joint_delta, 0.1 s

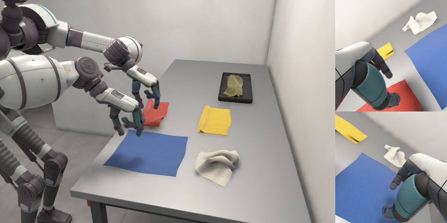R joints 121 61 -97 124 47 -68 73, 707 -210 949, 9 1 -100, 100 1 9, 25, tips 21 27 153, 22 89 155, 9 55 93. L joints 98 35 -71 120 36 -94 73, 705 14 951, 9 0 -100, -100 1 -9, 24, tips 21 -27 153, 22 -89 155, 8 -54 93. Torso joints 403. Base. Camera 1038 -983 1435, -22 87 -44, 97 24 0

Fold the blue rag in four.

R506515501450557527430501t500500500i500500500 L512445497435518498492499t500500500i500501500m500499499
